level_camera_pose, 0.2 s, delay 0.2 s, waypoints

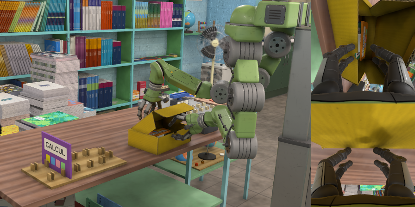R -11 569 1929, -17 98 11, -60 -1 -80, 51, tips 20 -35 146, 18 32 146, -18 37 147, -18 -37 146. L 112 579 1786, -72 43 54, -34 -90 26, 35, tips 18 24 147, 18 -27 147, -18 -33 148, -18 33 147. Base. Camera 675, 1 25 97, 100 -4 0
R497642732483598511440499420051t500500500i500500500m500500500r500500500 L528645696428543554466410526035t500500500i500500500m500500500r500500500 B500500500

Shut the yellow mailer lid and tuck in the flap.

R499646731485598512440500420064t499499500i500512503 L527644697427542554466409525020t500501500i500508499m500516497r500492500
